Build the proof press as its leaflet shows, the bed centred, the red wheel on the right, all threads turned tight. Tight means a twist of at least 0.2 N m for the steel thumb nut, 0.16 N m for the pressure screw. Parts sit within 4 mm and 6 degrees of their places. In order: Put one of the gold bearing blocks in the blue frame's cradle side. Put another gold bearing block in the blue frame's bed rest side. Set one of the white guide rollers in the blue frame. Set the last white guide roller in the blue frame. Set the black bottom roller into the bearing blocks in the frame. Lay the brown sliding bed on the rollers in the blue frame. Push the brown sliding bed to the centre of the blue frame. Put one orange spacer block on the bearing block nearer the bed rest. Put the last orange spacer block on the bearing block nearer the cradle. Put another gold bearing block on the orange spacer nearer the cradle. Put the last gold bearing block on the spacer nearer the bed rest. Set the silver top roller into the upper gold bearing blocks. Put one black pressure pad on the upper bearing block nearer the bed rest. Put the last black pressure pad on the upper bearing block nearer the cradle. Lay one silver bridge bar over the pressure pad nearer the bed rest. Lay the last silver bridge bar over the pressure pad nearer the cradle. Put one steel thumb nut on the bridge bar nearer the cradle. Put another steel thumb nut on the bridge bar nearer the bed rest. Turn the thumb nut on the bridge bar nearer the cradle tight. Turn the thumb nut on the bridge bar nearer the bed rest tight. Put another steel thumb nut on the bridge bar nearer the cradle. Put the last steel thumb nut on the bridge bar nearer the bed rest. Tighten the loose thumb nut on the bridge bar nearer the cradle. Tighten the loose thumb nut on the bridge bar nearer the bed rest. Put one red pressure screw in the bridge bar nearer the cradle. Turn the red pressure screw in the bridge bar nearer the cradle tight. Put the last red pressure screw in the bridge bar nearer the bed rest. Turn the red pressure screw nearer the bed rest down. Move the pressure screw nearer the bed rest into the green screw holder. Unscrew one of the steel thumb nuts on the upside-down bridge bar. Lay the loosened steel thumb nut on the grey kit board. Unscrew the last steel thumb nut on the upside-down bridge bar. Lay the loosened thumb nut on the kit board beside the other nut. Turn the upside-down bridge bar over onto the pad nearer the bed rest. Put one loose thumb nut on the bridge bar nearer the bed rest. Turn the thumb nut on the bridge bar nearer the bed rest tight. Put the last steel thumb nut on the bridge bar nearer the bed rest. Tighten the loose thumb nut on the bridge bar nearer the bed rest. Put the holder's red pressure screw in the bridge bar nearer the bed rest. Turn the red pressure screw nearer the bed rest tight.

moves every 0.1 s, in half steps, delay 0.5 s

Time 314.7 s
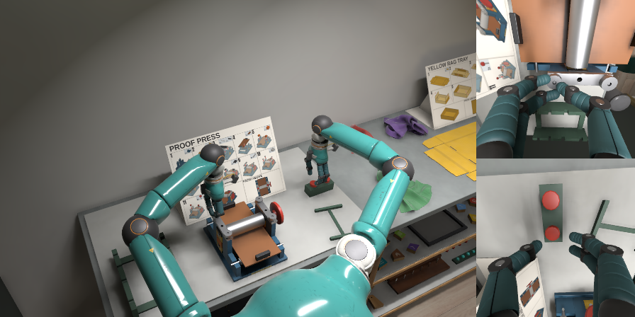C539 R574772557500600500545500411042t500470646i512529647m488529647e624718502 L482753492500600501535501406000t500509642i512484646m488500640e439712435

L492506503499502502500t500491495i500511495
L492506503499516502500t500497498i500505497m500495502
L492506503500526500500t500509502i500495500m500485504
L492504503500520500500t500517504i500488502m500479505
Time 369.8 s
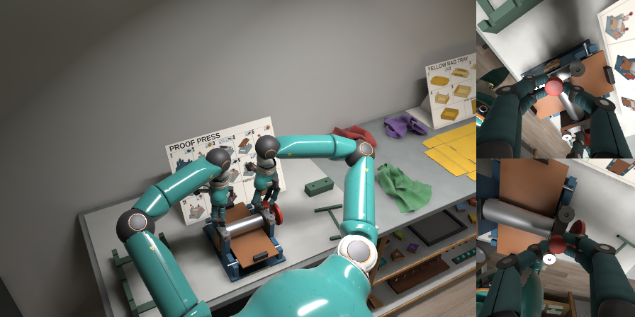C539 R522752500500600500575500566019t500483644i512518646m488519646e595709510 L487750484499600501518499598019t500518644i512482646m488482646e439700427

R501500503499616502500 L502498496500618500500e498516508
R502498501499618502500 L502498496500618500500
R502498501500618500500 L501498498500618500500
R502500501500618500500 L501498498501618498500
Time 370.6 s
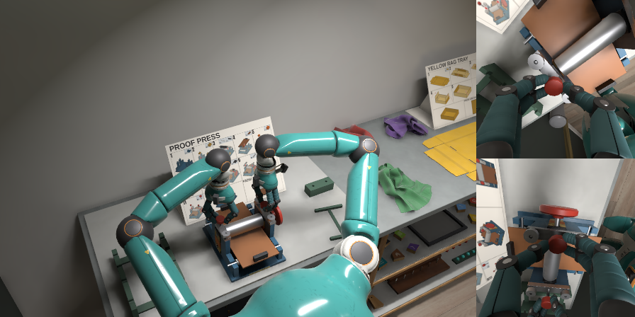C539 R522752501500600500549500413019t500483644i512518646m488519646e596702507 L487750483500600500593500462019t500518644i512481646m488482646e436710431

R503500499500618500500t500499500i500500501m500500501e503482488 L500498500498616499500t500501500i500499500m500500501
R501500498500588500500t500499500i500502500m500502500 L500498500498586499500t500501500i500498500m500498500
R501500498500538500500t500498500i500503500m500503500 L503498499500538500500t500502500i500497500m500497500
R502500501500478500500t500497499i500504499m500504499 L503500499500478500500t500503500i500496500m500496500e501474489
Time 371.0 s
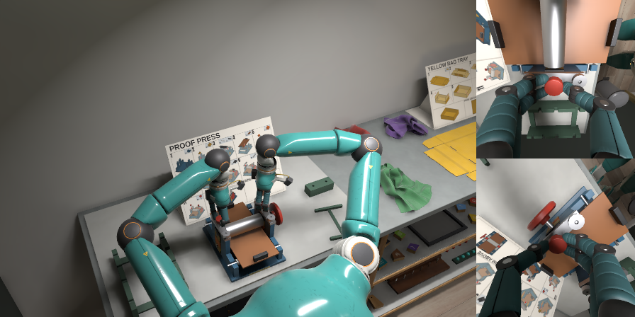C539 R523752501500600500463500407019t500483644i512518646m488519646e597699505 L487751483500600500528500404019t500518644i512482646m488482646e436713433

R499498502500422500500t500492500i500507500m500507500 L502498501500422500500t500507500i500494500m500494500
R499498502500390500500t500492500 L500498500500392500500t500508500i500494500m500494500e501468485
R499500502501382498500t500494501 L500500500500384500500t500506500
R497500501501382498500 L500500500500382500500m500498500
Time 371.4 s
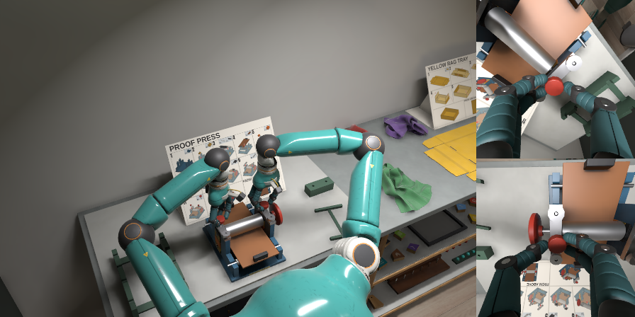C539 R523752501500600500411500455023t500480645i512520646m488521647e598696503 L486750483500600499459499409024t500520645i512480646m488479647e436715434

R497500501501382498500e495510506 L502500501500382500500
R498500499501384498500 L502500501500382500500e507472490
R499500497501384498500 L501500503500382500500
R498500499498382499500 L501500503500382500500
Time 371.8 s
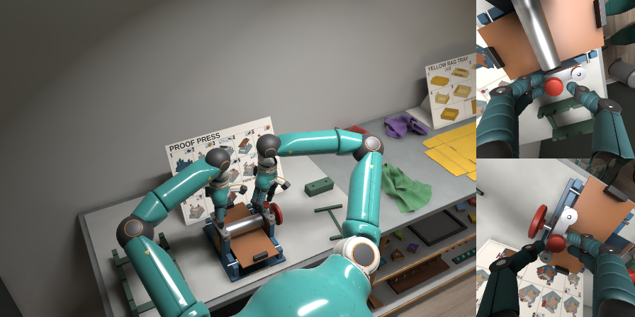C539 R523752501500600500452500412036t500473645i512526646m488527646e598698504 L487750483501600500517499401037t500527645i512474646m488473647e436710431

R497500501498382499500 L499500502500382500500e508474488
R498500499501384498500 L499500502500384500500
R499500497503386499500e497510505 L499498502499386502500
R499500497500386500500 L499500502499386502500
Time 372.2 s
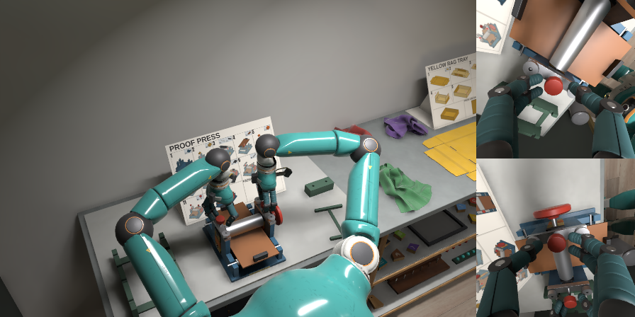C539 R523752501500600500538500408039t500471645i512527646m488528646e597701506 L487750483501600500588499452040t500529645i512472646m488472647e437704429

R501500498498384499500 L499500502500384500500
R501500498501384498500e497512505 L497500501500384500500
R501500498501384498500 L497498501500384500500
R502500496501382498500 L497500501500382500500
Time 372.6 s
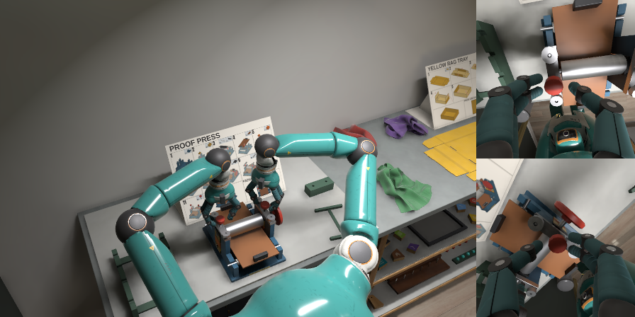C539 R522752501500600500596500472039t500471645i512527646m488528646e596705508 L487750483500600501593499538040t500529645i512472646m488472647e439699427

R503500499500382500500e499514506 L497500501500382500500
R502500501500382500500 L498500499499382502500
R503500499501382498500 L498500499499384502500
R503500499501382498500e496512505 L498500499500384500500
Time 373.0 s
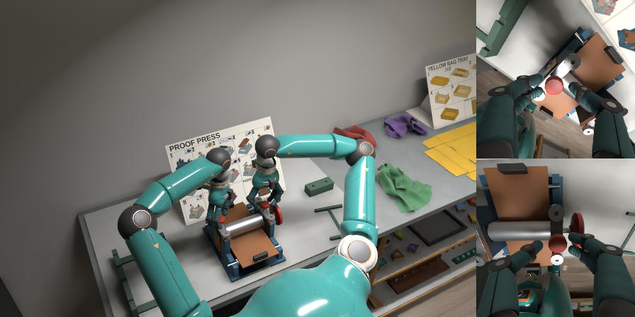C539 R522752500500600500583500556039t500471645i512527646m488528646e595707510 L487750484500600500530500595040t500529645i512472646m488472647e441694425

R502500501501384498500 L498500499500382500500e525468485
R502500501501384498500 L499500497499382502500
R502502501499382497500 L501500498499382502500
R501502503499382497500t500508500i500492500m500492500 L499502497500384500500t500492500i500507500m500509500
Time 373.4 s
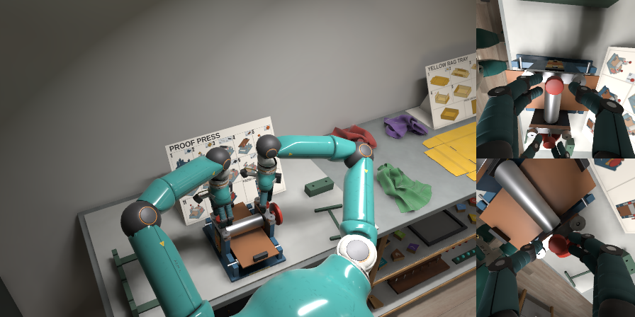C539 R523752500499600500508500600039t500471645i512527646m488528646e595711511 L486750484499600500444500583040t500529645i512472646m488472647e445689423

R500500504500382500500t500512500i500489500m500488500e496514505 L499500497502384501500t500489500i500511500m500512500
R501500503500410500500t500508500i500492500m500492500 L501500498502410501500t500489501i500511501
R500500500500458500500t500507498i500495499m500494499 L501500498500456500500t500494498i500505499m500505498
Rt500516493i500489496m500488495 Lt500487494i500510496m500511495
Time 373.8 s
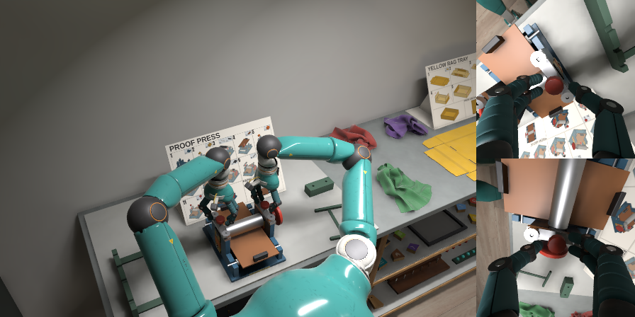C539 R523752500500600500427500569039t500471645i512527646m488528646e594714513 L486750483499600499400499508040t500529645i512472646m488472647e450682420

Rt500524488i500482493m500481492 Lt500477488i500516492m500519492
R500500500501500498500t500523489i500482493m500481492 Lt500484493i500512495m500514495
Rt500525488i500480492m500479492 Lt500483493i500514495m500516495
R500500500500500500500i500479492
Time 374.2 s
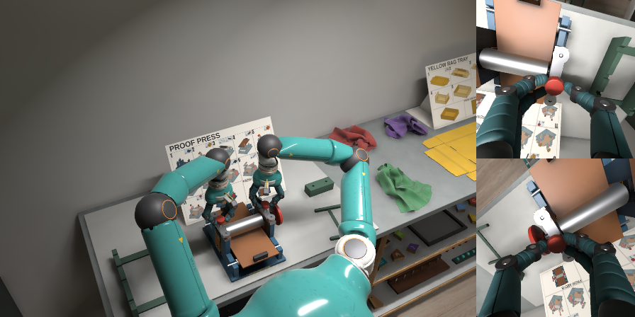C539 R523752501499600500400499502023t500480646i512519647m488520647e593718514 L486750483500600500420500439022t500520646i512481647m488480647e455677417

Rt500525488
Rm500479491
R501500498500508500500i500480492 L500498500500508500500
R501500498500550500500 L500500500500550500500e462534515
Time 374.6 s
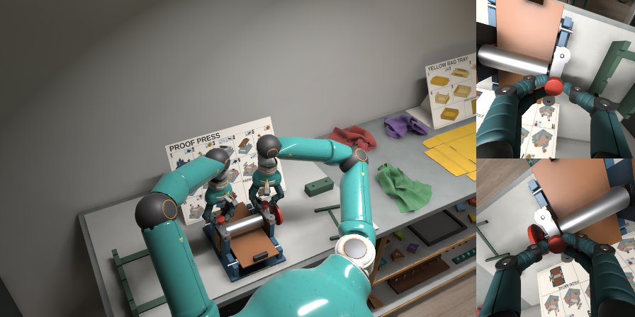C539 R523752501500600500400500500019t500482644i512518646m488519646e592718514 L486750483500600499421500438020t500518644i512481646m488481646e456677417

R501500498499594502500 L502500501500594500500e430568531
R498500499499614502500t500524489m500479492 L499500502500614500500t500480492i500515495m500517494e436572532
R498500499500616500500 L501500503500618500500t500478490i500517494m500519493
R499498497500616500500e503480493 L501498503500616500500
R499498497501618503500 L501500503498616499500
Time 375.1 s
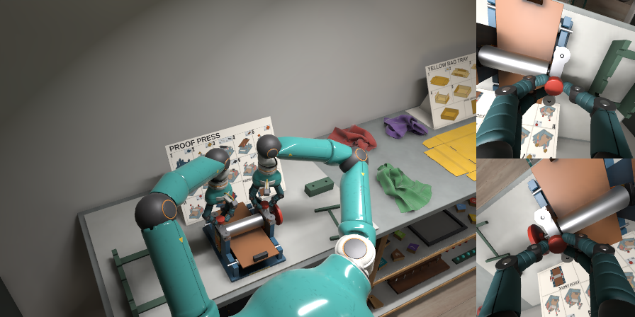C539 R523752500500600500400500503019t500483644i512518646m488519646e593718514 L486750483500600499420500440020t500518644i512481646m488482646e455677417

R498500499501618503500 L502500501500618500500t500479490i500516494m500518493
R498502499499618502500t500523489i500481492m500480492e503484493 L504498502500618500500
R498500499499618502500 L504498502500618500500
R497500501499616502500 L504498500501618498500e492518507
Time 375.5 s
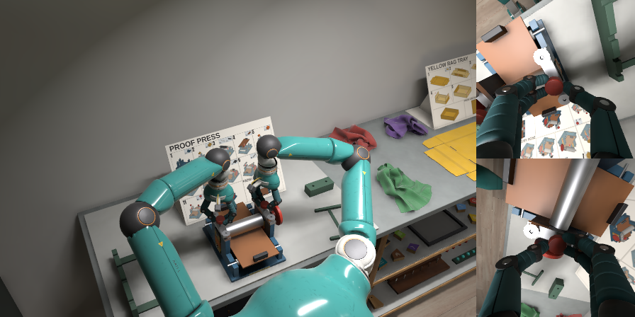C539 R523752500500600500432500573019t500482644i512518646m488518646e594715513 L486750483499600500401499515019t500518644i512482646m488482646e443690423

R497500501499614502500 L504498500501614498500t500477489i500518493m500519492
R497498501499614502500e502482492 L504498500500612500500e495514506
R497500501499614502500 L503498499500614500500
R499500502501616503500 L504498497500618500500
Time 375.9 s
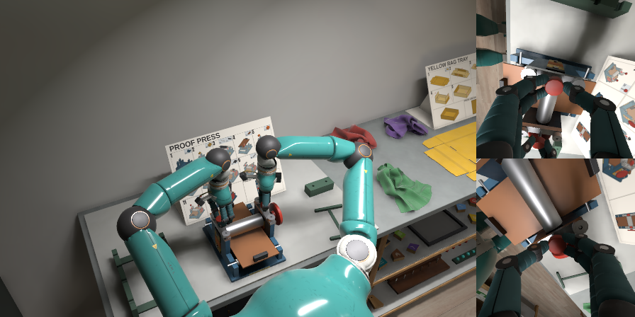C539 R523752500500600500515500599019t500482644i512518646m488518646e595711511 L486750484499600500450499586019t500518644i512482646m488482646e440697426

R499500502501618503500e504484491 L504498497501618498500
R499500502499618502500 L504498497501618498500
R499500502499618502500 L504498497500618500500e497518507
R501500503499618502500 L504498497500618500500
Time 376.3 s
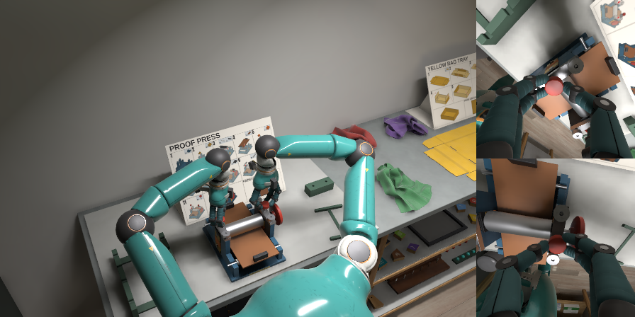C539 R522752500500600500585500552019t500482644i512518646m488519646e595708510 L487750484500600501534500594019t500518644i512482646m488482646e438701428

R502500501499618502500 L502498496500618500500
R502500501502618501500e505482489 L501498498501618498500
R502500501502616501500 L501498498499618497500
R502500501499616502500 L501498498500618500500e501514507
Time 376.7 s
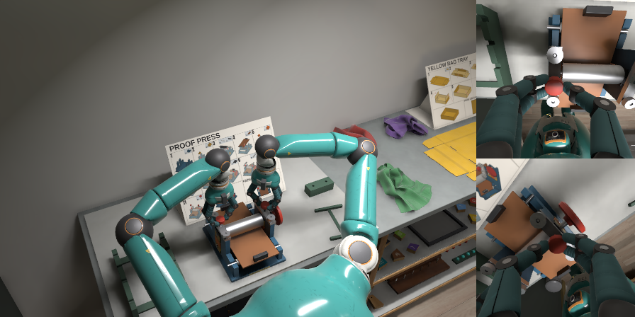C539 R522752501500600500594500466019t500482644i512518646m488518646e596704508 L487750484500600501594499533019t500518644i512482646m488482646e437707430

R502500501499618502500 L501498498500618500500e501494498
R503500499500618500500t500518492i500485494m500484494 L501498498500618500500t500482492i500514495m500516494
R504500497500618500500t500507497i500494498m500494498 L500498500500618500500t500493497i500506498m500506498e504506506
R503500499501612503500t500499500i500501500m500501500 L500498500498614499500t500501500i500499500m500499500
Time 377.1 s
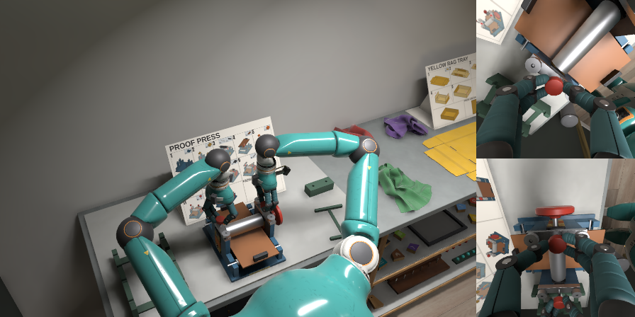C539 R523752501501600500532500405019t500482644i512518646m488518646e597701506 L487751483501600500585500447019t500518644i512482646m488482646e436712432

R503500499501572503500t500498500i500502500m500502500 L501498498500574500500t500502500i500498500m500498500
R501500498500522500500t500498500i500503500m500503500 L501498498500522500500t500502500i500497500m500497500
R500500500499462497500t500497500i500504500m500504500e497500501 L500498500500460500500t500503500i500496500m500496500e502470487
R499498502501412498500t500492500i500508500m500508500 L500498500500410500500t500507500i500493500m500492499
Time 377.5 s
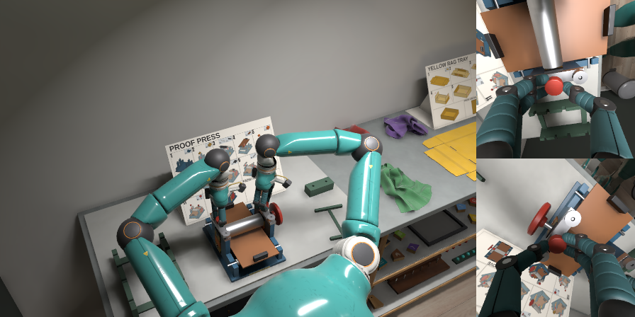C539 R523752501500600500447500415019t500482644i512518646m488518646e597698505 L486751483500600500512500401019t500518644i512482646m488482646e436713433

R499498502500390500500m500506500 L501498498500388500500m500493500e502466486
R497500501500388500500t500495500 L503500499498384499500i500495500m500496500
R497500501501388498500t500498500e495510506 L502498501500384500500t500502500
R497500501501386498500t500499500 L501500503500384500500
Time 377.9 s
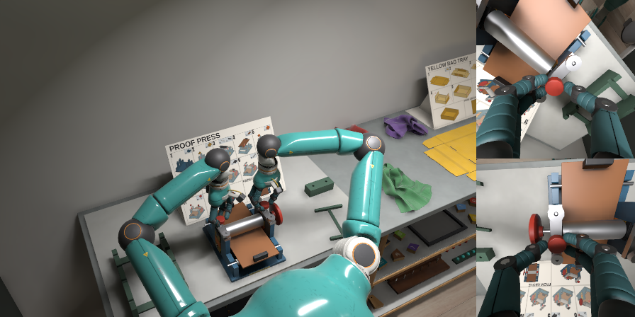C539 R523752501500600500411500455024t500479645i512520646m488521646e598697503 L486750483500600500459500409025t500521645i512480646m488479647e436715434

R498498499500386500500t500499501 L502500501500384500500
R498500499500386500500 L501500503500384500500e508470488
R498500499501386498500 L501500503499384502500
R498500499501386498500e493508506 L499500502499384502500
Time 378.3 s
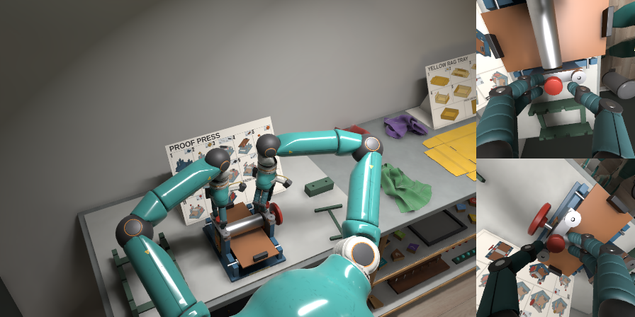C539 R523752501500600500466500406038t500472645i512527646m488527646e598699505 L487750483501600500534499406038t500528645i512473646m488472646e436708430

R498500499501390498500 L499500502500386500500
R499500497501392498500 L499500502500388500500
R501500498501390498500 L499500502500388500500
R501500498498388499500e499512506 L499500502500386500500
